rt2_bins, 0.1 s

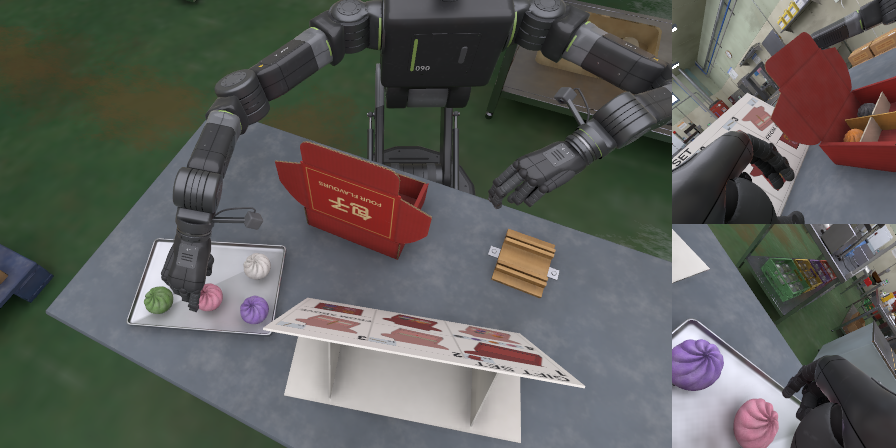R 695 -504 60, -4 -18 -98, 99 -15 -1, 40, tips 15 9 125, 15 84 125, 6 44 74, -10 40 66, -22 39 60. L 546 77 162, 19 -37 -91, -40 82 -42, 31, tips 15 -24 124, 23 -69 125, 6 -70 125, -10 -40 66, -22 -39 59. Base. Camera 1025 -185 857, -52 -6 -85, -4 100 -5

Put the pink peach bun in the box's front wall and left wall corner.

0 128 128 128 128 128 128 150 128 128 128 128 128 128 128 128 128 128 128 128 128 128 128 128 128 128 128 128 128 174 128 128 128 128 128 128 128 128 128 128 128 128 128 128 128 128 128 128
